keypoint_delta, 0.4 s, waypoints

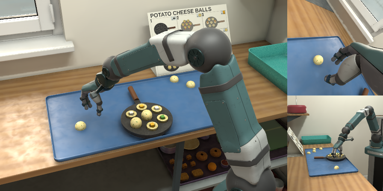R -175 682 898, 1 100 0, -73 1 69, 44, tips 15 17 125, 24 76 125, 7 76 125. Base. Camera 775, 0 57 82, 100 -1 0

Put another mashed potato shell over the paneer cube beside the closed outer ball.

R445538503498500506500499496t499500500i500499500m500500500 B500500500
